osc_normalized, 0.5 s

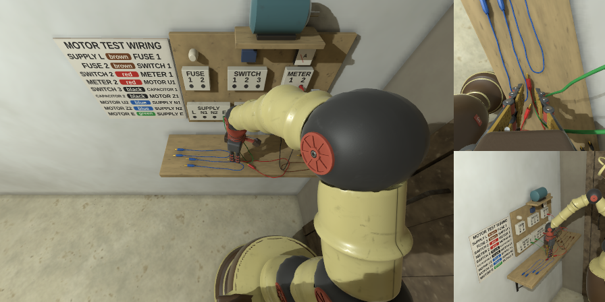R 516 126 55, 13 -4 -99, 93 -34 14, 25. Base. Camera 49 190 742, 59 -3 -81, -4 -100 0

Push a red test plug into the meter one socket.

[0.011, -0.006, -0.078, -0.001, 0.002, 0.015, 0.63, 0.000, 0.000, 0.000]
